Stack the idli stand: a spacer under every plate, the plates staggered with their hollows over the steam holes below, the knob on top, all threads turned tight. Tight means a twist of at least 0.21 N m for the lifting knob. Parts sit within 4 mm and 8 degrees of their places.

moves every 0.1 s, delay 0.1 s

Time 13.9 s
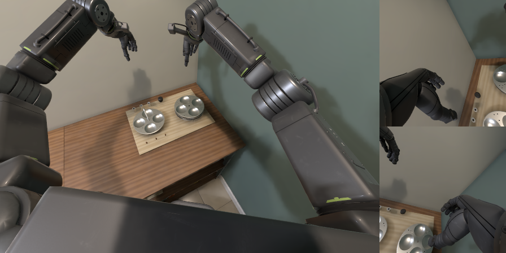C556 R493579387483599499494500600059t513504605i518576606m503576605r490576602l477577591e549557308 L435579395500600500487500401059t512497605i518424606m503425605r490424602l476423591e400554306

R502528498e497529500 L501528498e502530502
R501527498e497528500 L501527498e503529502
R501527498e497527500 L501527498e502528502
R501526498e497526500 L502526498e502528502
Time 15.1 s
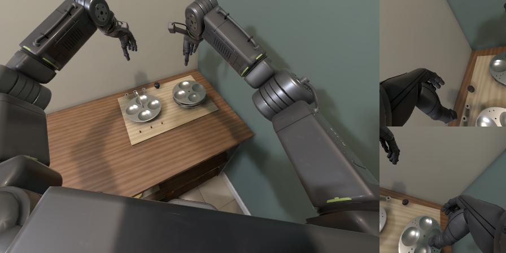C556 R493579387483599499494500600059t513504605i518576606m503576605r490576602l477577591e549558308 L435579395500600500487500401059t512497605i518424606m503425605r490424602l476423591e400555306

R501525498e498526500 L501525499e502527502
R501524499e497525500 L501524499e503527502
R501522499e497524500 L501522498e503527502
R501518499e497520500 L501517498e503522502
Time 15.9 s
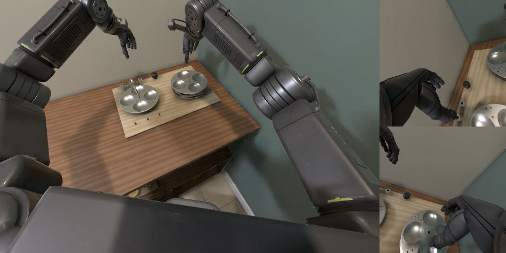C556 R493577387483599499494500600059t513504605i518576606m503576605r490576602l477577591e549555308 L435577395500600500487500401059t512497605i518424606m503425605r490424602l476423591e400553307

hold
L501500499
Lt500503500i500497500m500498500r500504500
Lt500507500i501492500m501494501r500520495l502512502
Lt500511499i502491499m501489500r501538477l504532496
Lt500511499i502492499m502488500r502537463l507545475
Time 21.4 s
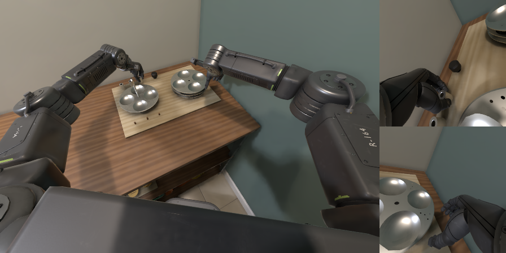C556 R520606384485599508547500588059t513504605i518576606m503576605r490576602l477577591e570555305 L431616404500600500483500401013t513474604i519449605m505448605r492467549l482466544e406569308

L504467479500501500500e482486492
L505463469499503500500
L507460461499504500500i500503499m500505498r499499499
L508457456499504500500t500492498m500506498
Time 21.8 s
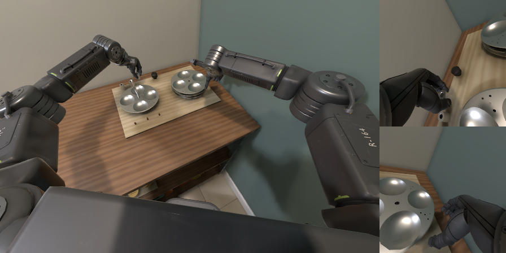C556 R520607384485599508547500588059t513504605i518576606m503576605r490576602l477577591e570556305 L432606397500600500481500402013t513474604i519449605m505448605r492466548l482466543e400566305

L509456454500504500500t500490497i500504498l500499499
L509456454500504500500r500499499
L509457455499504500500t500489497i499504499m499507498
L508459458499504500500m499507497
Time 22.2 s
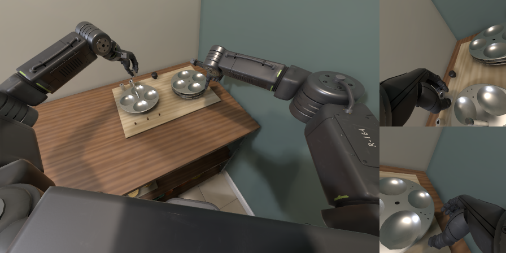C556 R520607384485599508547500588059t513504605i518576606m503576605r490576602l477577591e570556306 L435592383500600501477501403012t513474604i520450604m506448605r491465547l482465543e391561297

L508467463
L506477469499503500500
L505491479
L503502488
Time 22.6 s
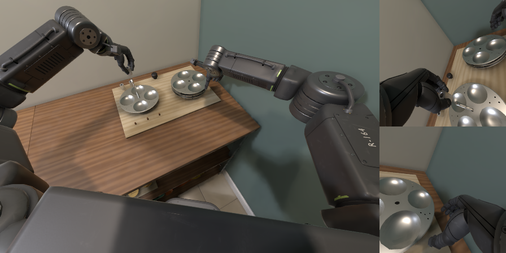C556 R520607384485599508547500588059t513504605i518576606m503576605r490576602l477577591e570556306 L437582371499600501474500404012t513474604i519450605m505448605r492464547l482465543e385557291

L502506494t500491498i500503499m500506498
Lt499493498i500502499m500505498
hold
hold
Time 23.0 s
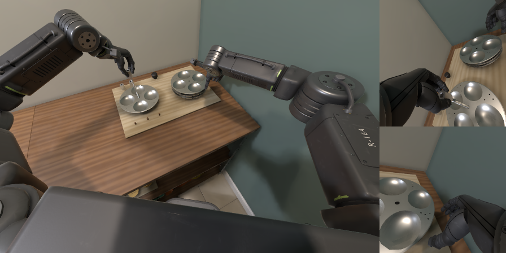C556 R520607384485599508547500588059t513504605i518576606m503576605r490576602l477577591e570556306 L437584369500600500473500404012t512474604i520450605m505448605r492464547l482465543e384557290

Lt500493498
hold
hold
hold
L501499500
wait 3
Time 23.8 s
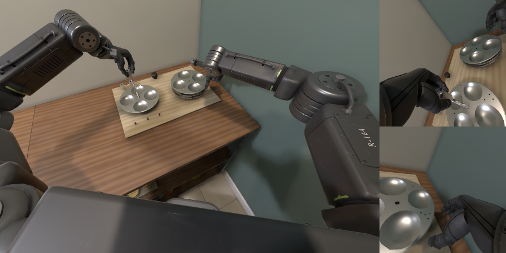C556 R520607384485599508547500588059t513504605i518576606m503576605r490576602l477577591e570556306 L437584370500600500473500404012t512474604i520450604m505448605r492464547l482465543e384557290

L501502498
L501504498
L501507498
L501508498
L501510498
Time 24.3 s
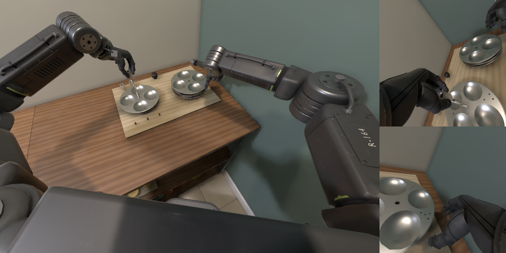C556 R520607384485599508547500588059t513504605i518576606m503576605r490576602l477577591e570556306 L437585370500600500473500404012t512474604i520450604m505448605r492464547l482465543e384558290

L501512498500500499500
L501515498500500498500
L500518499499500497500
L499520499498500493500
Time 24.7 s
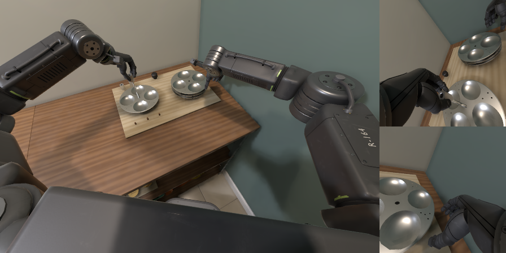C556 R520607384485599508547500588059t513504605i518576606m503576605r490576602l477577591e570556306 L437589369501600500473500404012t512474604i520450604m505448605r492464547l482465543e384559289

L499520500497500488500e495504492
L498522499496500483500
L498522499495500481500t501492498
L497522500495500481500
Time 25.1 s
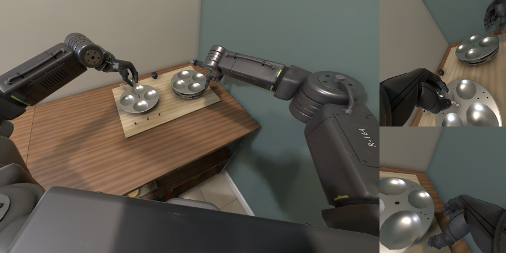C556 R520607384485599508547500588059t513504605i518576606m503576605r490576602l477577591e570556306 L437596369512599496473500404012t512474604i520450604m505448605r492464547l482465543e382561287

L498522500495500483500
L499525500
L500528499499500494500
L500526499
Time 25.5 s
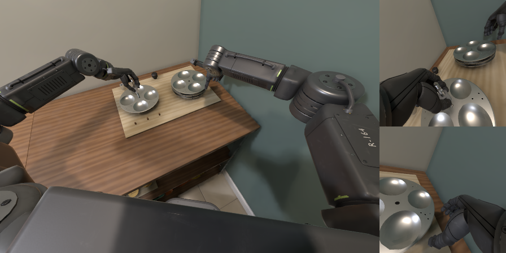C556 R520607384485599508547500588059t513504605i518576606m503576605r490576602l477577591e570556306 L437604369531595491473500404012t513474604i520450604m505448605r492464547l482465543e381563285

L500521498500500499500
L501513499
L501506499
hold
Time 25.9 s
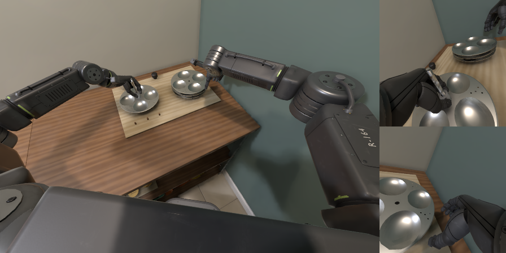C556 R520607384485599508547500588059t513504605i518576606m503576605r490576602l477577591e570556306 L437612369533594491473500404012t513474604i520450604m505448605r492464547l482465543e382566284

hold
Lt500494498m500503499
R501500499 L501498499t500498500i500501500m500501500
L501497499t500501500i500499500m500499500
L500495499t500501500i500498500m500499500
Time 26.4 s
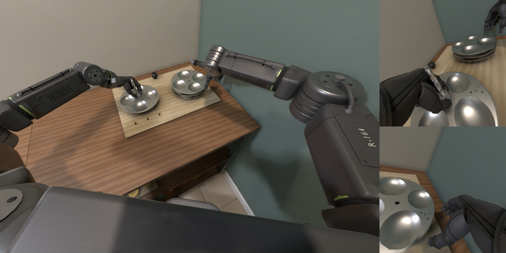C556 R520607384485599508547500588059t513504605i518576606m503576605r490576602l477577591e570556306 L437612370533594491473500404014t513475605i520449605m505448605r492464547l482465543e382566284

R501499499 L498489499t500502500i500498500m500498500
L497481500t500502500i500497500m500498500
L497467500t500505500i500494500m500494500r500501501l500501501
L499454500t500510500i500488501m500489500r500502503
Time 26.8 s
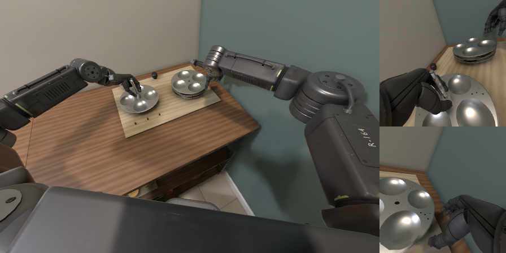C556 R520607384485599508547500588059t513504605i518576606m503576605r490576602l477577591e570556306 L436608370533594491473500404018t512477605i520447605m505446605r492464547l482465543e381565284

L502443501t500515500i500483501m500484500r500501505l500502504
L507439504500500501500t500516500i500483501m500483500r500501504l500501503
L520453517500500503500i500488500l501501505e518491528
L534471530501501505500r500500502e531494542
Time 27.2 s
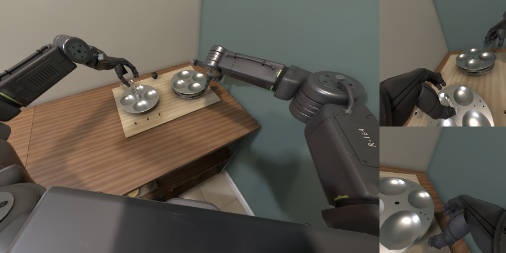C556 R520607384485599508547500588059t513504605i518576606m503576605r490576602l477577591e570556306 L437591371532594491473500404052t512493605i520428606m505428605r492466552l482466546e382561286

L545489541502501506500r500500502l501501503
L550501545502502506500
L550511545503501506500r500500502l500500501
L549520544503501507500
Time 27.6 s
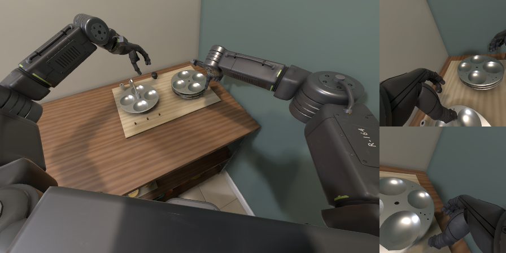C556 R520607384485599508547500588059t513504605i518576606m503576605r490576602l477577591e570556305 L452587386526596491471499404060t512497605i520425606m505424605r492466554l482467549e397560304

L547527542503501507500
L545533540503501506500r500500501
L539535534503501505500
L532536527502501504500
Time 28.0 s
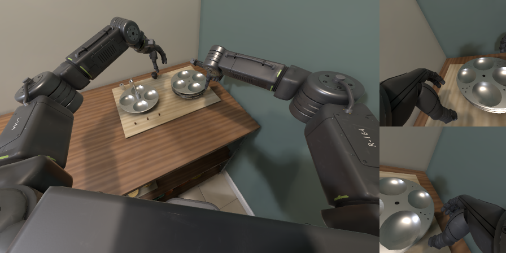C556 R520607384485599508547500588059t513504605i518576606m503576605r490576602l477577591e570556305 L465596399520598493470499405060t512497605i520424606m505424605r492466555l482467550e411562313

L521532517502500503500
L511526508
L504517502
hold
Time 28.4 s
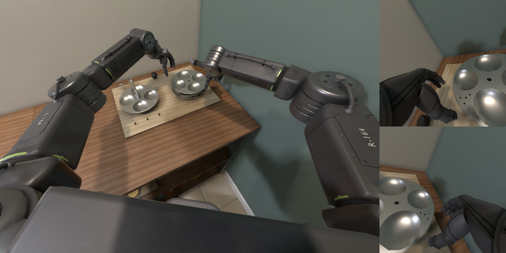C556 R520607384485599508547500588059t513504605i518576606m503576605r490576602l477577591e570556305 L471606405517598494469499405060t512497605i520424606m505424605r492466555l482467550e424565317

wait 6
L500499498
hold
hold
R500503499 L500503498
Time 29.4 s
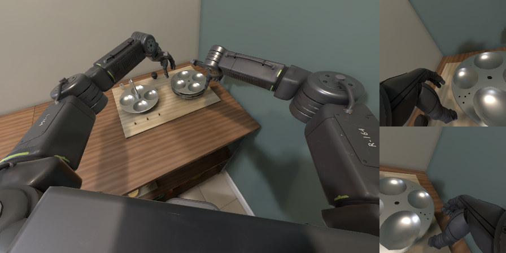C556 R520607384485599508547500588059t513504605i518576606m503576605r490576602l477577591e570556305 L472607405517598494469500405060t512497605i520424606m505424605r492466555l482467550e425566317

R500508499 L501507497500501500500
R500512499 L501511497
R499514499 L502513497
R498513499 L502513497
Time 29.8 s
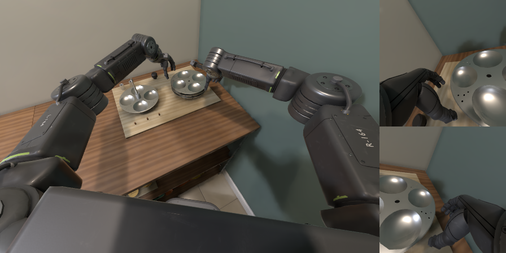C556 R520609384485599508547500588059t513504605i518576606m503576605r490576602l477577591e570557305 L472609405517598494469500405060t512497605i520424606m505424605r492466555l482467550e425567317

R497511499 L503511497
R497508500 L504507497501500501500
R497504501 L505504496
R496501501 L506501496
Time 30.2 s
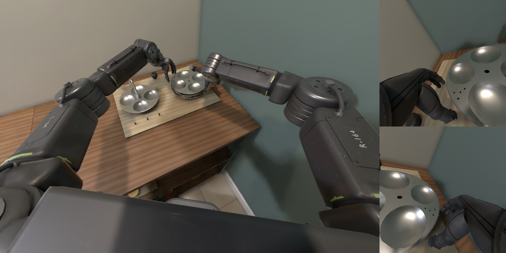C556 R519613384485599508547500588059t513504605i518576606m503576605r490576602l477577591e568559306 L472613404517598494469500405060t512497605i520424606m505424605r492466555l482467550e425569317

R495500501 L506500496500500500500
R495499501 L506499496
R495499501 L505499496
L504499497
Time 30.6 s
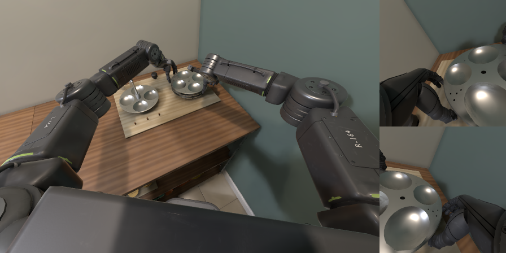C556 R517614385485599508547500588059t513503605i518576606m503576605r490576602l477577591e566560306 L474614404516599495469500405060t512497605i520424606m505424605r492466555l482467550e426569317

R498498499t501499500 L503498497
R499493499t502504500i500498500m500498500 L502493497e501494502
R499486499t502505500 L501487497t502500500
R496480498501499500500 L497481495500499500500i501501500
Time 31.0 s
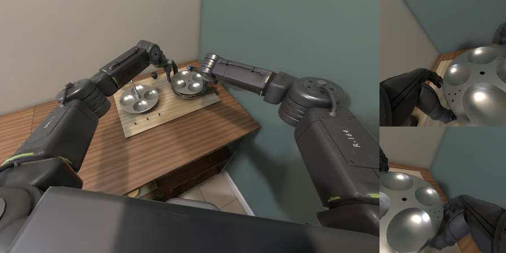C556 R517614385485599508547500588060t510503605i517576606m503576605r490576602l477577591e565560306 L475614403516599494469500405060t511497605i519424605m505424605r492466555l482467550e425569317

R491477497501497501500t503504500i501497500 L492477492500498500500t503500500
R483476495500494500500t503503500 L481475486500495500500
R474475493500491500500t503501500i501498500m500501500 L471473480500492500500i502502500
R466472491500489500500i501499500e486485503 L462472475500489500500t503500500
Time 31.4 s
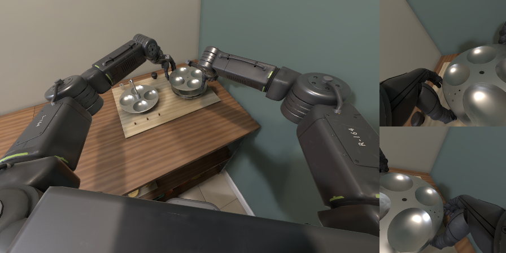C556 R514607385485598508544500590056t510506604i517575605m503574605r490576602l477577591e565557306 L472607401516599495471500404060t511497604i519424605m505424605r492466555l482467550e420566316

R460470490500487500500t503500500 L457470471500488500500
R458469490500487500500i501499500 L455469469500487500500t503500500
R457469490500486501500t503500500 L455468468500487499500
R457469490500486501500 L455468469500487500500t503500500
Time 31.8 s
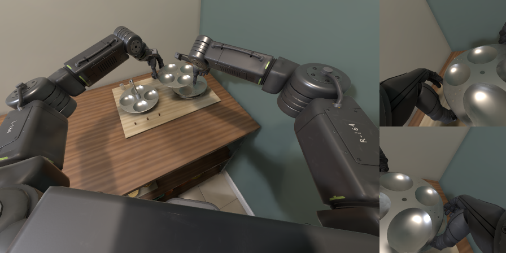C556 R503598382484599506532500595058t510504604i517575605m503575605r490576602l477577591e561552307 L458598393516599498484500401060t512497604i520424605m505424605r492466555l482467550e405563309

R456470490500486501500i501500500 L455470468500486500500
R454474489500485500500 L453473467500486500500i502501500
R451478489500485500500t503500501e466491500 L452478466500485500500t503499500
R449485489501484500500e464493499 L451484465499485500500
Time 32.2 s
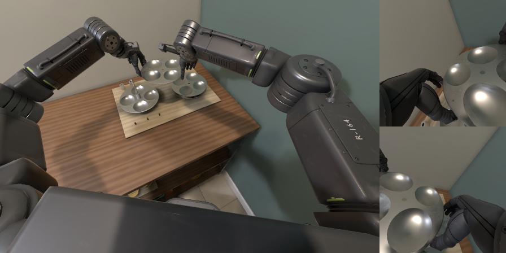C556 R488589379483599503517500599059t510504604i517576605m503575605r490576602l477577591e553548308 L443589384517599501500501400060t512498604i520425605m505424605r492466555l482467550e392560299

R448490488501484501500e463495498 L451490464499485500500
R449495488500484501500 L452495465499485500500i501501500
R451498489500485501500t503502500i501498500 L456498467500486500500
R459503491500488500500t503504500i501497500 L464502473500489500500
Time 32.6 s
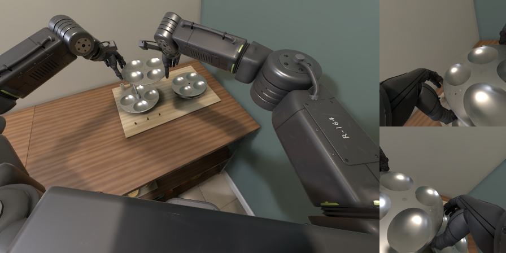C556 R472585376483599500499500600059t510503605i517576605m503575605r490576602l477577591e542546308 L426585373517599503518500402060t513497604i520424605m505424605r492466555l482467550e381556286

R468507492501491500500t503505500m500499500 L473506479500491500500t503499501
R480511494t503503500 L484509487
R489512496500497501500t503501500i501499501m500500499 L493511492i500501501
R496509497500498501500m500501500 L498509496
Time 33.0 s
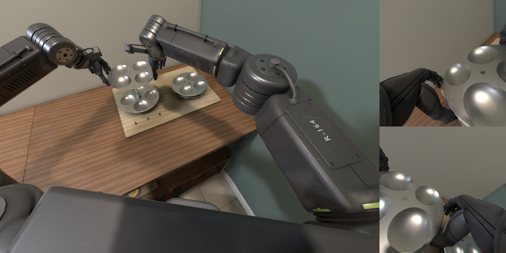C556 R460588374483599498488500599057t510505604i517575605m503574605r490576602l477577591e532549306 L416588365517598506529501404060t513498605i520424605m505424605r492466555l482467550e376555275

Rt503500500
Ri501499500 Lt501498500i500502500m500502500
Lt500495500i500503500m500503500r500500498l500500498
hold
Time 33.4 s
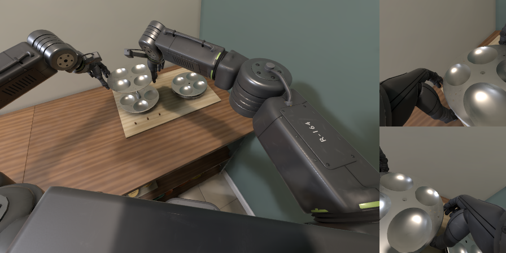C556 R460590374483598498486500599058t510504604i517576606m503575605r490576602l477577591e532549306 L415590365516598505530500404060t512497605i520424606m505425605r492466555l482467550e375555275

Rt502500500 Lt501495500i501503500r500500497
R500501498 L502500499t502497500l501500498
R500502498 L502501499i501502500m500499500r500500498
R500504498 L502503499500500500500t502499500i501501500r500499499l500499499
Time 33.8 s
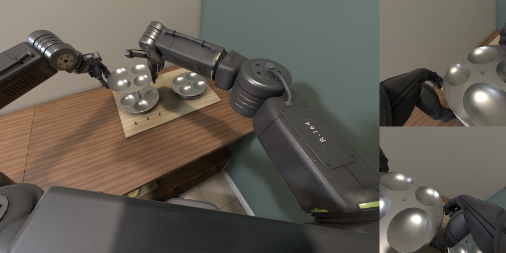C556 R459590374483598498486500599059t510504604i517576605m503575605r490576602l477577591e532549306 L415590365516599505530500405056t511494605i519425606m505427605r492466552l482467547e375555275

R500505498 L502504499t502500500
R500505498 L502505499m500499500r500499501l500500501
R500506498 L502505499i501501500r500500501
L502504499t502500500
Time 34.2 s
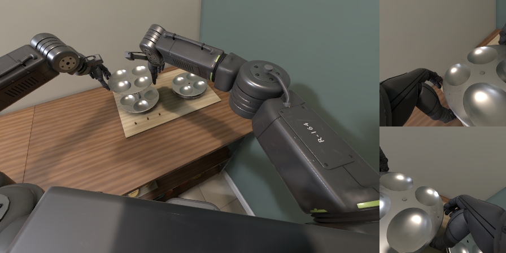C556 R459592374483598498486500599059t510504604i517576605m503575605r490576602l477577591e532550306 L415592365516599505530500405057t511495604i519424605m505426605r492465552l482467547e375555275

R500503498 Lm500499500r500500501l500500501
hold
Lr500500501l500500501
Lt501500500
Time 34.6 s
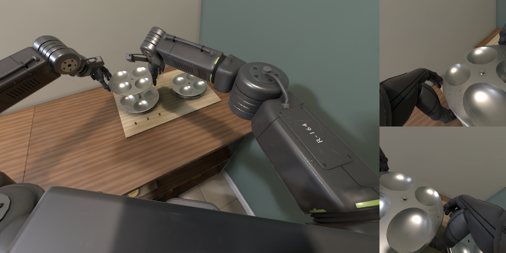C556 R459593374483598498486500599059t510504604i517576605m503575605r490576602l477577591e532551306 L415593365516599505530500405058t511496604i519424605m505425605r492466554l482467548e375555275

hold
R500499497 L502500499r500500501
R500503497t502500501i501500500m500501500l500501500 L502504499t501501500i501500500m500499500l500500501
R500509497t502498501i501501500m500502500r500501500 L502509499t502502500i501499500m500498500
R500516498i501502500r500502500l500502499 L501516499t502503500i501498500r500500501
R500522498t503498500 L501521499m500498500
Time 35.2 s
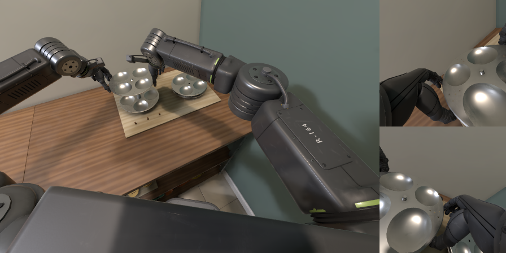C556 R459594374483598498486500599061t510503604i517576605m503576605r490576602l477578591e532552306 L415594365516599505530500405060t511497604i519424605m505424605r492466554l482467549e375556275

R500526498m500501500 L501525500e501502502
R500527498t503499500 L501526499
R500526498t503499500 L501525499t502501500
R500524498t503499500 L502524498
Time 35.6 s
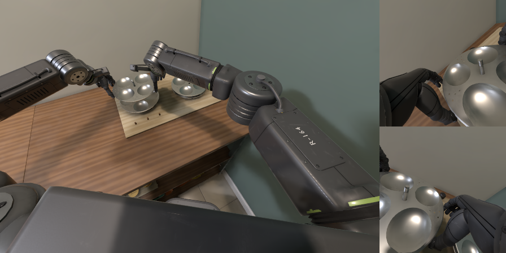C556 R459603374483598498486500599064t511501604i517578605m503577605r490578602l478577591e531557306 L415602365516599505530500405063t511499604i519422605m505423605r492466555l482467550e375557274

R500520498t504500500 L502519499t503501501
R501515498t504500500 L501515499i501500500
R504509498 L498508498
R508503499 L494503497t503500500
